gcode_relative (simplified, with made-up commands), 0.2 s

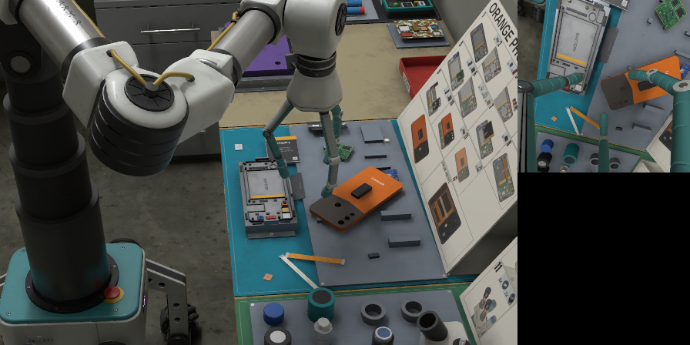R 478 -223 78, 1 0 -100, 99 -16 1, 81, tips 0 -42 200, 43 25 200, -42 24 200. Base. Camera 343 -1325 958, 3 78 -62, 100 -5 0

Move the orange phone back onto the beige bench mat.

G91 G1 X9.0 Y2.6 Z0.0 A0.2 B0.4 C5.4 S60.6
M100 (thumb) 0.0 8.0 0.0
M100 (index) -6.4 -4.5 0.0
M100 (middle) 6.1 -3.5 0.0
